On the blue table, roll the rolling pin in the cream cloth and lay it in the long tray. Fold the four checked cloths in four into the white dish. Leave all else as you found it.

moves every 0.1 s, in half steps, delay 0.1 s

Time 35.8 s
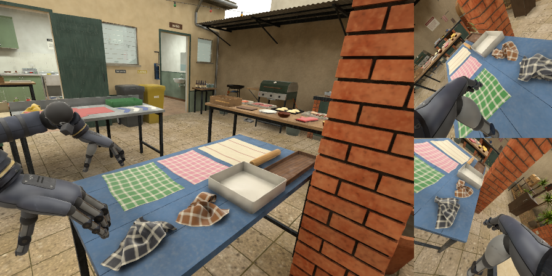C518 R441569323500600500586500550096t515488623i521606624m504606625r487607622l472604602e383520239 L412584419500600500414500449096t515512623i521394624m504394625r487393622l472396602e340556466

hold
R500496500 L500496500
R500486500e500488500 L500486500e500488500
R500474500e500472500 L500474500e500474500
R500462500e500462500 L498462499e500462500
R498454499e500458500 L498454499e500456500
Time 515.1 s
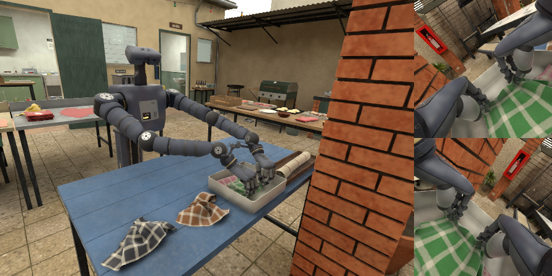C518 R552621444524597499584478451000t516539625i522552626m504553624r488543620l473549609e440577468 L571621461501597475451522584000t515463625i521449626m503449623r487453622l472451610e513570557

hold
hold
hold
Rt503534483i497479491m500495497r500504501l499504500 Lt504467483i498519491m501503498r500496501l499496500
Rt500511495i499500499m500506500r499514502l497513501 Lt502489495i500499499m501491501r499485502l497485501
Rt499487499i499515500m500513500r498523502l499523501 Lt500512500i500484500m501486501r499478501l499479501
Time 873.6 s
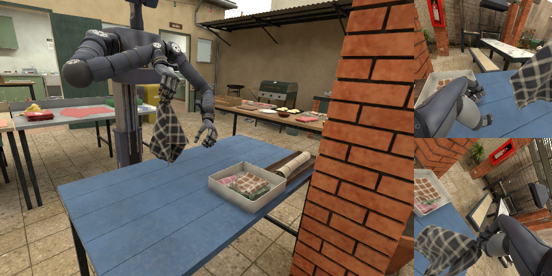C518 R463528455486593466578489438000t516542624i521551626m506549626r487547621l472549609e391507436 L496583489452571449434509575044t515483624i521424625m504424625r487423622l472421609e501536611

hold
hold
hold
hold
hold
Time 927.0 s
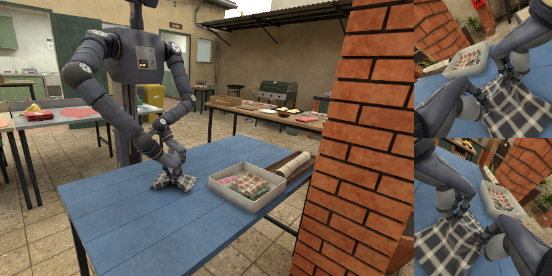C518 R467609455501599516598495521001t515535624i521550625m501551625r487547622l472549609e390505435 L468609479500599483405505531000t516464625i522450626m508449626r487453621l473451609e476546568

R502452501 L502452501
R500452500 L501452503
R500452500502502501500 L501454503500502500500e520488500
R500454500502504501500 L504454502500504500500
R500460500500504500500 L504460502503504499500
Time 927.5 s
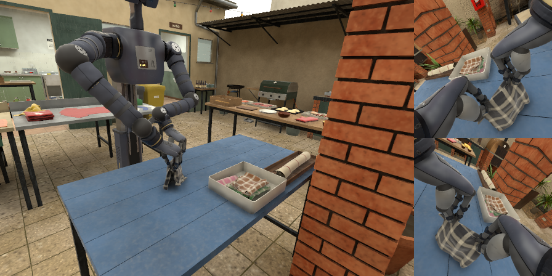C518 R467596455502599517598495519001t515535624i521550625m501551625r487547622l472549609e390492432 L469595479500598483405505532000t516464625i522450626m508449626r487453621l473451609e481544569

R501468503 L503470503502504501500
R501480503 L501480503
R500488500499502502500 L502488501
hold
R500498500500500500500
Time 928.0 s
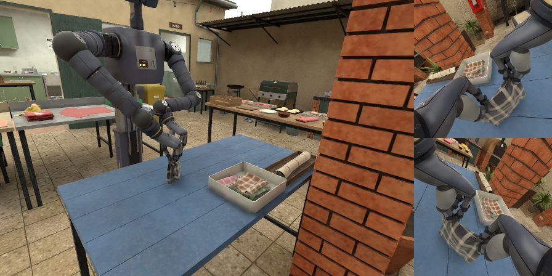C518 R467590456502599516598496517001t515535624i521550625m501551625r487547622l472549609e391486431 L469590480499599483406505534000t516464625i522450626m508449626r487453621l473451609e482543569

hold
R500500500
hold
hold
hold
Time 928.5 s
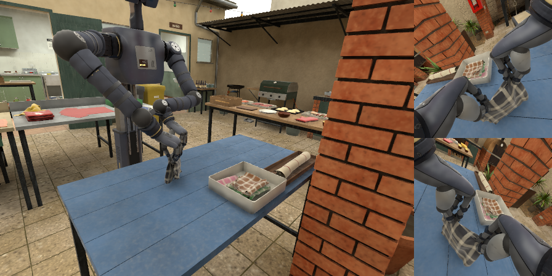C518 R467590456502599517598495517001t515535624i521550625m501551625r487547622l472549609e391486431 L469590479499599483406505534000t516464625i522450626m508449626r487453621l473451609e482543569

hold
hold
hold
hold
hold
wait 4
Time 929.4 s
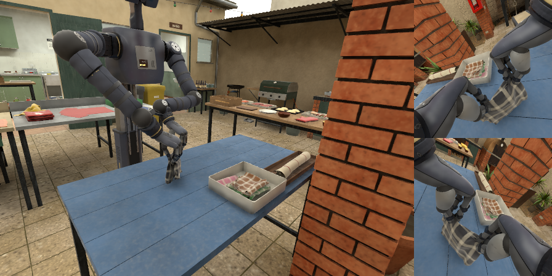C518 R467590456502599517598495517001t515535624i521550625m501551625r487547622l472549609e391486431 L469590479499599483406505534000t516464625i522450626m508449626r487453621l473451609e482543569

hold
hold
hold
R502498505500502500500 L504498506500502500500
R504498510 L508496512500504500500
R511496520500506500500 L515496521500506500500
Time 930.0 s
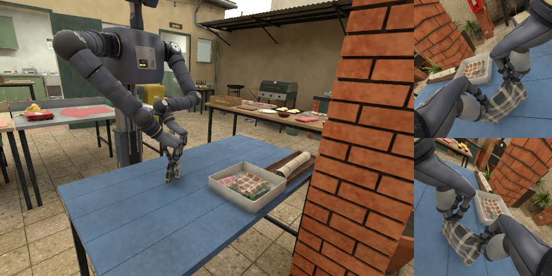C518 R468590456502599517599495517001t515535624i521550625m501551625r487547622l472549609e392486431 L470590480499599483406505535000t516464625i522450626m508449626r487453621l473451609e484543570

R515494530500510500500 L522494531500510500500
R519492543500512500500 L530492543500512500500e542490548
R521490552500516500500 L537492551500516500500e549486558
R522492557500516500500 L538494555500516500500e548484566
R520494556500516500500 L535494556500516500500
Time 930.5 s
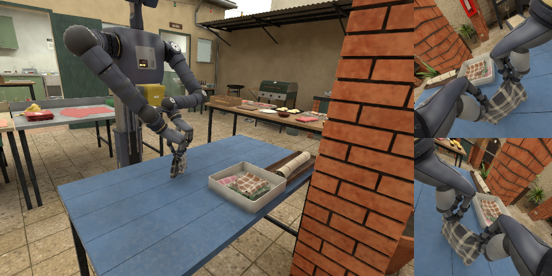C518 R473588469504599517600495504001t515535624i521550625m501551625r487547622l472549609e404480434 L478588492497599484411505546000t516464625i522450626m508449626r487453621l473451609e495540584

R520496556500516500500e544498519 L534496553500518500500
R517498557500516500500e532516516 L532498553500518500500
R515500561500518500500e521526511 L531498554500516500500
R514500565498518499500e519538512 L530500558500516500500
R510502569500516500500e514548513 L529502560500518500500
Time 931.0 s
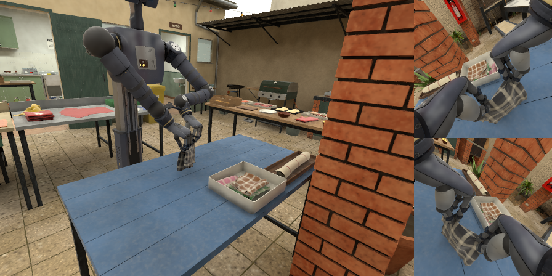C518 R478588483507599516599495489001t515535624i521550625m501551625r487547622l472549609e413485439 L487588506495599484419505559000t516464625i521450626m508449627r487453621l473451609e504534603

R509504571500516500500e515558517 L528504562500518500500
R512504570500518500500e511568520 L526506561500518500500
R513506566500518500500e511570524 L525506558500518500500
R517508557500518500500 L528506553500516500500
R522508551500518500500 L532510546500516500500
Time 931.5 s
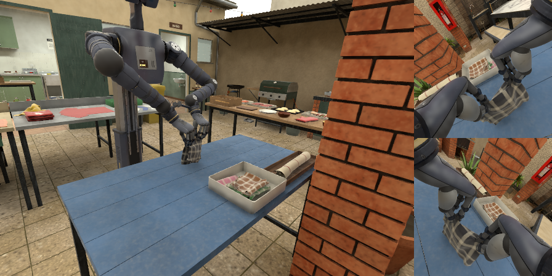C518 R482589502508599514596496473001t514535624i521550625m501551625r487547622l472549609e417501445 L494589522493599485430506572000t516464625i521450626m509449627r487453621l473451609e509523623

R530516541499514497500 L540518539500514500500
R538526533499512497500 L545526532500512500500
R540536523499512497500 L546536520498512499500
R537542511499508497500 L545542506497510497500
R535542495497504497500e500542526 L543542492
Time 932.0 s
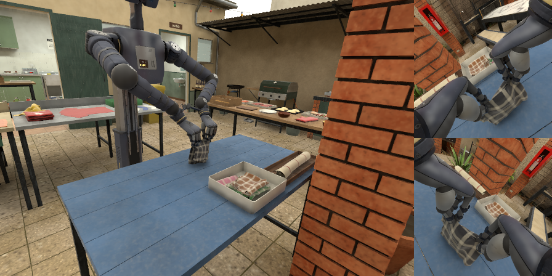C518 R491596511511599512592494461000t514535624i521550625m501551625r487547622l472549609e425512456 L506596530491599485440507580000t516464625i521450626m509449627r487453621l473451609e510518630

R535540480496502494500 L538540477497502497500
R537542468496500494500 L537540468496500494500e500522465
R542540463498500495500 L540540467496500494500
R541542465496500494500 L539540469496500494500
R537542468496500494500 L538542473496498494500
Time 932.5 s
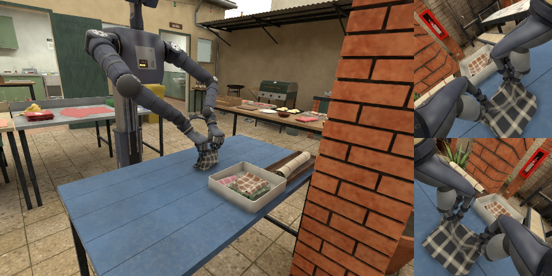C518 R502608505516598509591489460000t514535624i521550625m501551625r487547622l472549609e425520462 L517608523495598483442511581000t516464625i521450626m509449627r487453621l473451609e509524621

R533544473496500494500 L535544474496498494500
R531544474494500493500e507524534 L530546476496500494500
R525540478e508522532 L524540480496500494500
R517534485497500497500e504520528 L518534488497500497500
R509524493497500497500 L511522494
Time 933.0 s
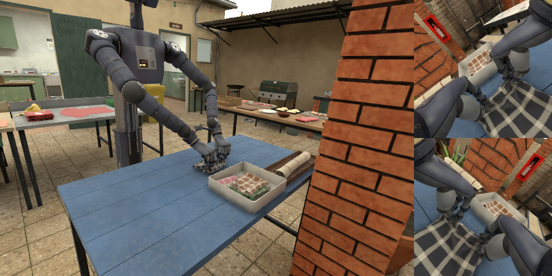C518 R511620497520598505590483461000t514535624i521550625m501551625r487547622l472549609e427527470 L526620516500598479442517580000t516464625i521450626m509449627r487453621l473451609e504533612

R504514495 L506514496499500497500
L503506499
R500502500
hold
hold
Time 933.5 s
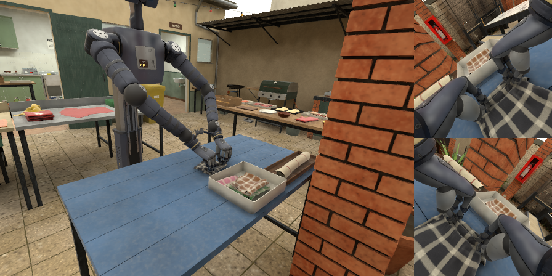C518 R512622497521598504590482461000t514535624i521550626m501551625r487547622l472549609e427528472 L527622516501598478442518580000t516464625i521450626m509449627r487453621l473451609e503534611

Rt506540480
Rt504528488i498487494m503496497r500507501l498507502
Rt502503498i500508500m502511500r499517501l498516502
Rt501484501i501522500m501517500r500525500l499522501
Rt502479501i503521500m501519499r501518500l502521499
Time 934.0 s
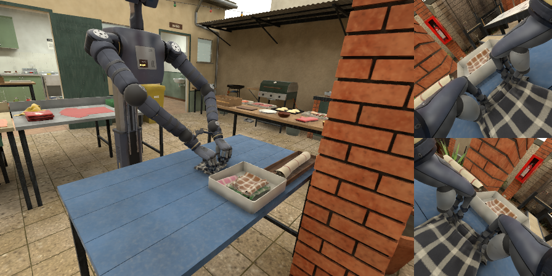C518 R512622497521598504590482461010t515535624i520559626m503562625r487563623l470564611e427528472 L527622516501598478442518580000t516464625i521450626m509449627r487453621l473451609e503534611

Ri501518499m501515500r501509499
Rt500493499i500507499m501507500r500506499
Rt500499500i500502500r500504499
hold
hold
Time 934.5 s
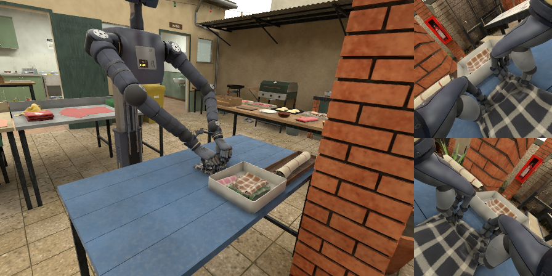C518 R512622497521598504590482461042t515518625i521575626m504575625r488576621l472577610e427528472 L527622516501598478442518580000t516464625i521450626m509449627r487453621l473451609e503534611

hold
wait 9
R500492500
R498484499
R498472499
R499458497
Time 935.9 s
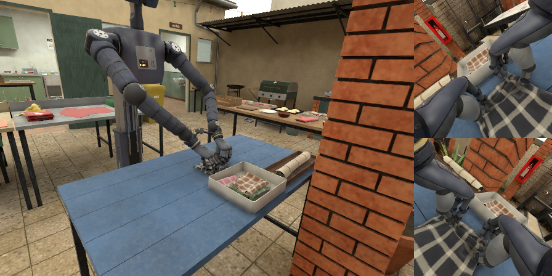C518 R511619497521598504590482461042t515518625i521575626m504575625r488576621l472577610e427526469 L527622516501598478442518580000t516464625i521450626m509449627r487453621l473451609e503534611

R499442493497500501500e507458464
R498434490492498503500
R499440487491498505500e501462468
R501454487494498504500e493480475
R500470489e494488484
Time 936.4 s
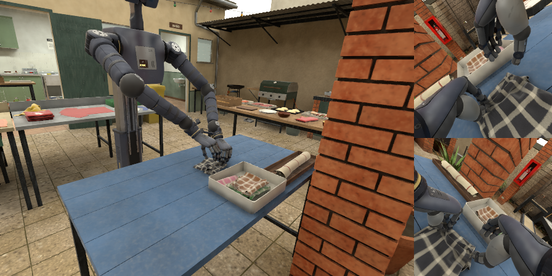C518 R511603494519598499591482463042t515518625i521575626m504575625r488576621l472577610e427517460 L527622516501598478442518580000t516464625i521450626m509449627r487453621l473451609e503534611

R500482494497498501500e498490490
R501490498
R500496500
hold
hold
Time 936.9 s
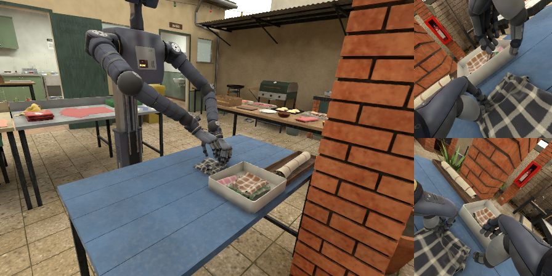C518 R511601493518598498591482464042t515518625i521575626m504575625r488576621l472577610e426515459 L527622516501598478442518580000t516464625i521450626m509449627r487453621l473451609e503534611

R500500500
hold
Re501502498 L500498500e506500502
Re500504494 Le508504506
R500498500e499508491 Le510506507
Re500508489 Le512508507
Re500510489 Le515510511
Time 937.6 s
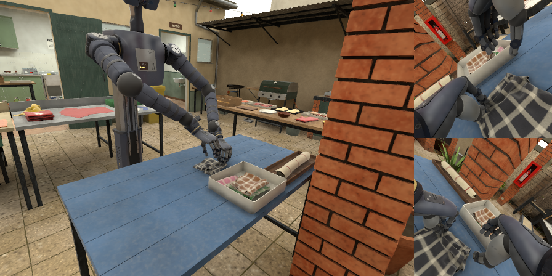C518 R511601493518598498591482464042t515518625i521575626m504575625r488576621l472577610e427517458 L527622516501598478442518580000t516464625i521450626m509449627r487453621l473451609e505536612

Re501512487 Le515512511
Re501512487 Le517514511
Re502514486 Le517514511
Re499516487 Le517516511
Re501514487 Le515516511
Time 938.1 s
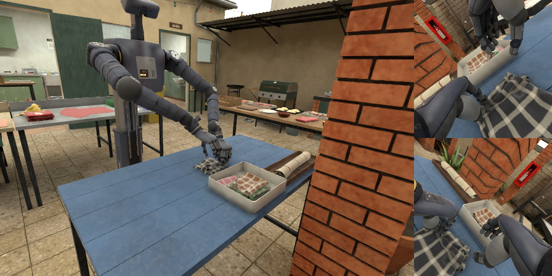C518 R511601493519598498591482464042t515518625i521575626m504575625r488576621l472577610e427521454 L527622516501598478442518580000t516464625i521450626m509449627r487453621l473451609e510540616

Re500514489 Le515516511
Re500516489 Le513516510
Re500516489 Le513516510
Re500514489 Le513516510
Re499514491 Le512516507
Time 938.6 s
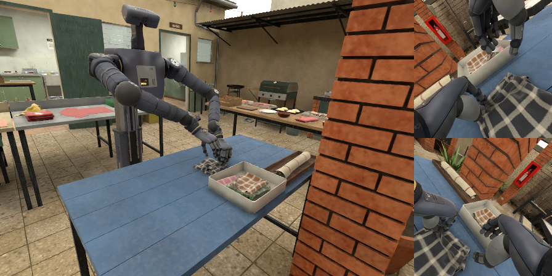C518 R511601493519598498591482464042t515518625i521575626m504575625r488576621l472577610e427525451 L527622516501598478442518580000t516464625i521450626m509449627r487453621l473451609e513544618

Re499512493 Le510514507
Re500510494 Le507512505
R498502499e500510496 L500502500e505512504
Re500508496 Le505510504
hold
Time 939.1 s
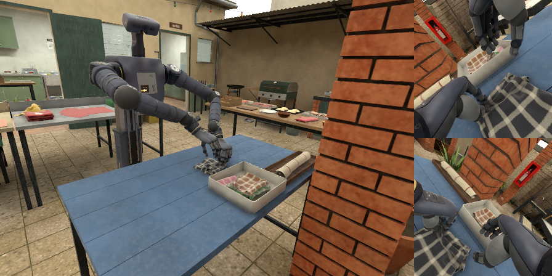C518 R511601493518598498591482464042t515518625i521575626m504575625r488576621l472577610e426528449 L527622516501598478442518580000t516464625i521450626m509449627r487453621l473451609e515548620

Re500504500 Le502504501
hold
hold
hold
hold
R504502495500502500500t500504499i500498500r500498500l500498500
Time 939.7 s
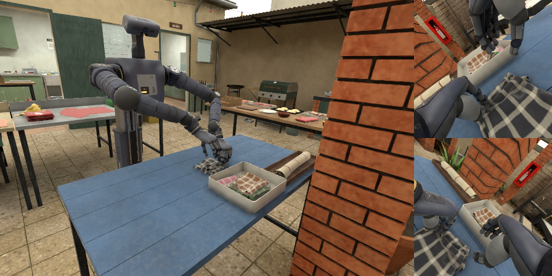C518 R511601493518598498591482464042t515518625i521575626m504575625r488576621l472577610e426528449 L527622516501598478442518580000t516464625i521450626m509449627r487453621l473451609e516548620

R510502487499502502500t500509499i500496500m500498500
R519500475499504502500t500503500i500499500m500499500
R526500463497506501500t500506499i500497499m500498499
R536502452497508503500t500496500i500501500m500499500
R542500442496508505500i500501500e517490511
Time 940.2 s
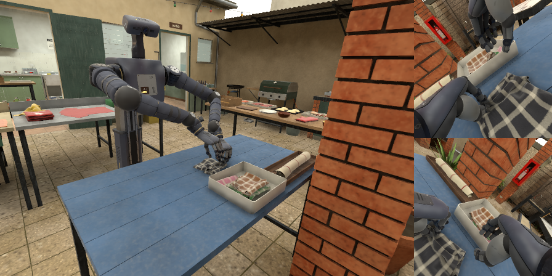C518 R516601486517599496590483460032t515525624i521572625m504573625r488574621l472576610e428528450 L527622516501598478442518580000t516464625i521450626m509449627r487453621l473451609e516548620

R544500436497510503500e517488511
R545504439497510503500e519496517
R543516440498510504500e516506518
R540522441501510503500e517516520
R533526449500510500500e515520521
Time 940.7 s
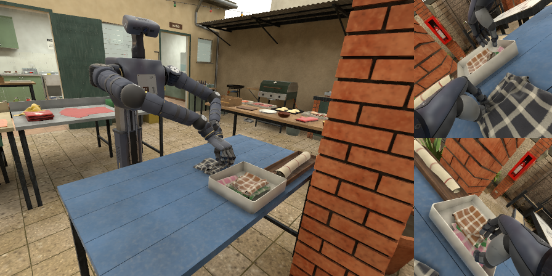C518 R528604469512599493587486452038t515520624i521573625m504573625r488574621l472576610e433528455 L527622516501598478442518580000t516464625i521450626m509449627r487453621l473451609e516549620

R526524463500508500500
R516518477
R508510486500502500500
R503504493
R501502498
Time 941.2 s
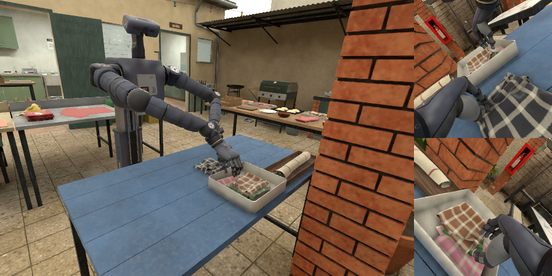C518 R533608461511599493584487448038t515520624i521573625m504573625r488574621l472576610e435531458 L527622516501598478442518580000t516464625i521450626m509449627r487453621l473451609e515548620

hold
hold
hold
R500498500e501500498 L500498500e502502501
Re500504496 Le505506504
Re497508492 Le507510505
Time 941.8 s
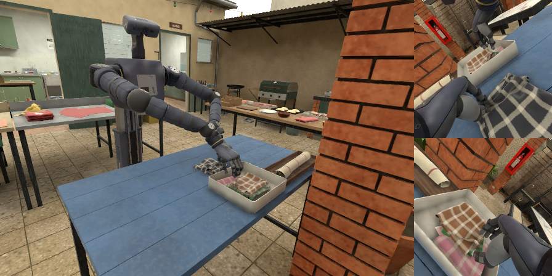C518 R533608461511599493584487448038t515520624i521573625m504573625r488574621l472576610e435532458 L527622516501598478442518580000t516464625i521450626m509449627r487453621l473451609e516549620

Re498510490 Le506512507
Re498512490 Le506514507
Re497512492 Le507514505
R500500500e498510495 L498500499e505512504
L500502500e502506505
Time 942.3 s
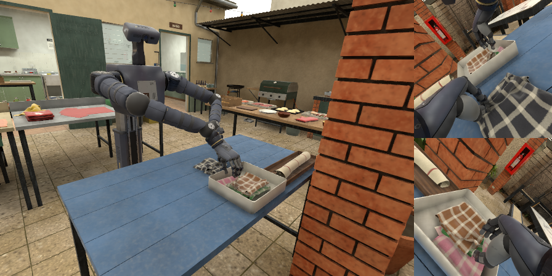C518 R533608461511599493584487448038t515520624i521573625m504573625r488574621l472576610e434535456 L527622516501598478442518580000t516464625i521450626m509449627r487453621l473451609e517553622

hold
L500500500
hold
hold
R503502499t500506500i500493500m500494500r500494500l500494500
R505500498498502499500t500511500i500488500m500488500r500488500l500489500
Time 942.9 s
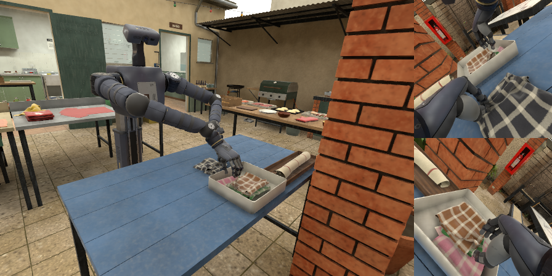C518 R533608461511599493584487448037t515521624i521573625m504573625r488574621l472575610e434535456 L527622516501598478442518580000t516464625i521450626m509449627r487453621l473451609e518553622

R509500493497504501500t500511500i500489500m500489500r500489500l500489500
R513502490497504503500t500503499i500498499m500499499r500494500l500494500
R519504486495506502500t501516495i500492497m500496498r500498500
R521506485494506504500t500502500i500498500m500498500r500499500
R521508485494506504500t499499502
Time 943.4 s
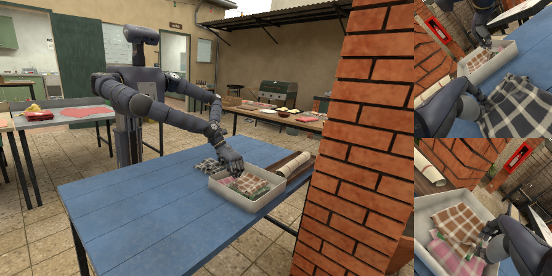C518 R537609458509599489582486445008t516537622i521559624m504562624r488562621l472564610e439537461 L527622516501598478442518580000t516464625i521450626m509449627r487453621l473451609e518553622

R521510487492508503500t500499501i500501501
R518512488492508503500t502516494i499491497m500495498
R517512490495506502500t500499500i500501500m500500501
R515516489i500503501m500501501
R513520490e510528528
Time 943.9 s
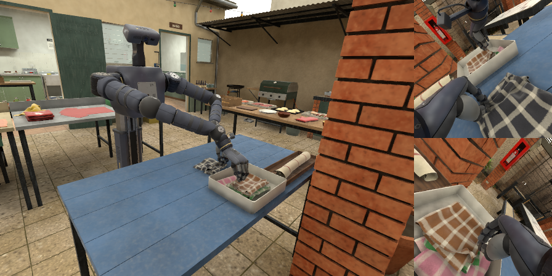C518 R543613454505599484579486441007t515537623i521559625m504560625r488561621l472564610e444541471 L527622516501598478442518580000t516464625i521450626m509449627r487453621l473451609e518553622

R509524493e506530526
R503526497e506526522
R501522498e504522517
R500516500e502518512
R499512502e501514509
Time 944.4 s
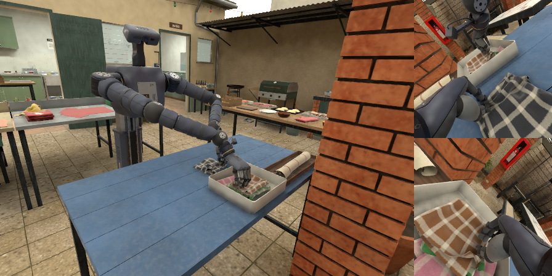C518 R544619453505598484579486441011t515533624i521560625m504560625r488561621l472564610e445548476 L527622516501598478442518580000t516464625i521450626m509449627r487453621l473451609e518553622

R500506500e500508506
Re501506503
hold
R499500502
hold
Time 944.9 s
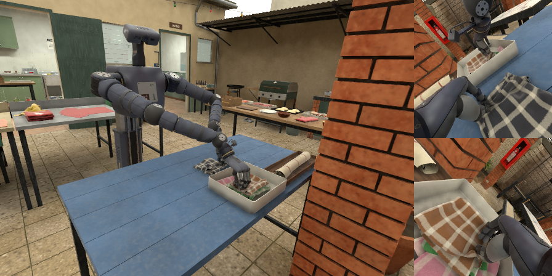C518 R544620453505598483579486441011t515533624i521560625m504560625r488561621l472564610e445549477 L527622516501598478442518580000t516464625i521450626m509449627r487453621l473451609e518553622

hold
R498500499498500499500
R498500499496500498500
R497498503495500496500
R496498505494500493500e486512481
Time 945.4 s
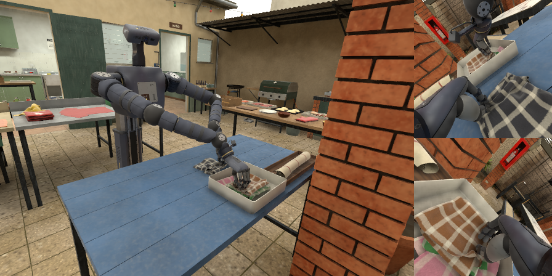C518 R544620453506598482579484441011t515533624i521560625m504560625r488561621l472564610e444549475 L527622516501598478442518580000t516464625i521450626m509449627r487453621l473451609e518553622

R493500506493502491500
R489500511493502491500
R485500515494500493500e480512476
R484502517e480514481
R482502516e485510485
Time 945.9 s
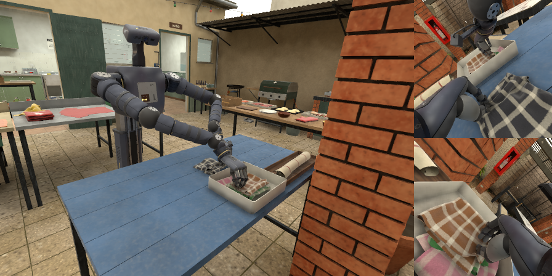C518 R541620456513596476577475442011t515534624i521560625m504560625r488561621l472564610e439553470 L527622516501598478442518580000t516464625i521450626m509449627r487453621l473451609e518553622

R483500515504500502500e489502485
R484502517505500504500
R485502515506500507500
R484500517507500509500
R484498517507500509500
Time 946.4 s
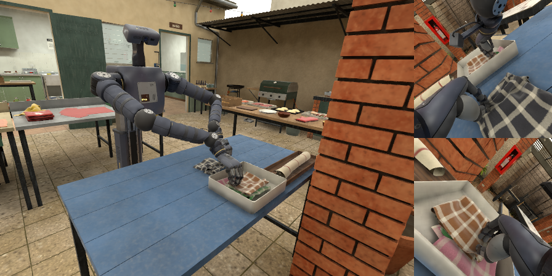C518 R536620460510597479578480441011t515534624i521560625m504560625r488561621l472564610e437553467 L527622516501598478442518580000t516464625i521450626m509449627r487453621l473451609e518553622

R490494513505500509500
R496490505505500509500
R497482501504500506500
R498476499503500503500
R499474497
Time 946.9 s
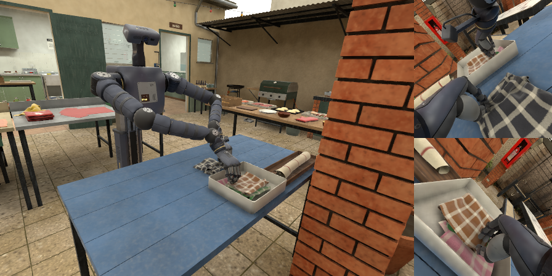C518 R534617463503599484579488440011t515533624i521560625m504560625r488561621l472564610e437551465 L527622516501598478442518580000t516464625i521450626m509449627r487453621l473451609e518553622

R498474499501500503500
R498476499
R498476499
R498478499
R498478499
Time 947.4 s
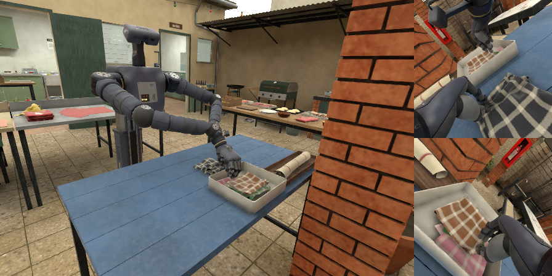C518 R534610463502599485579489440012t515533624i521560625m504560625r488561621l472564610e437548463 L527622516501598478442518580000t516464625i521450626m509449627r487453621l473451609e518553622

R496480498
R497484497
R499490497
R500494500
hold
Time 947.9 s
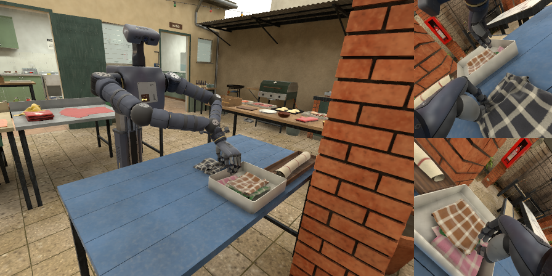C518 R533606462502599485579489440012t515533624i521560625m504560625r488561621l472564610e436546461 L527622516501598478442518580000t516464625i521450626m509449627r487453621l473451609e518553622

hold
hold
R496498505501498498500t500491501i500509500m500509500r500509500l500508500e497492492
R489494511503496499500t500482501i500518500m500518500r500517500l499515500
R481490520503494497500t500480500i500520500r500516500l499516500
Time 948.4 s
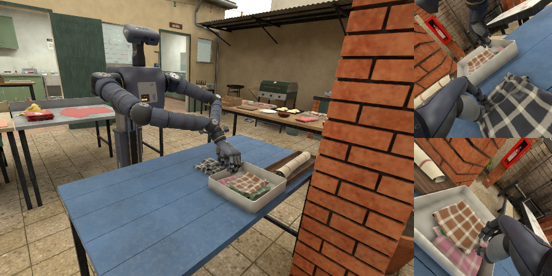C518 R532605464502599485580489441029t515525625i521569625m504569626r488570622l472572610e435545460 L527622516501598478442518580000t516464625i521450626m509449627r487453621l473451609e518553622

R472486531506494496500m500513500r500513500l501513499
R462486543507490494500
R458488552508486492500
R456492557509486493500
R457496560511486494500e473504478
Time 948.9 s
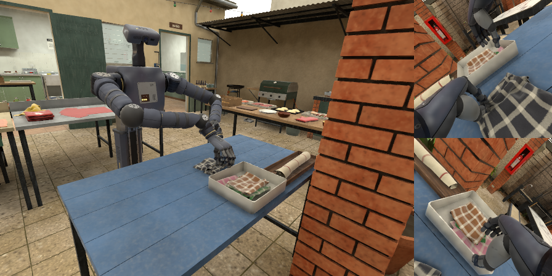C518 R523602476510599492585488449055t515512624i521582625m504582625r488583622l473584609e427547452 L527622516501598478442518580000t516464625i521450626m509449627r487453621l473451609e518553622

R459504561510488496500
R460512563510488496500
R465522561510488496500
R472526551510490498500
R479532539507492499500
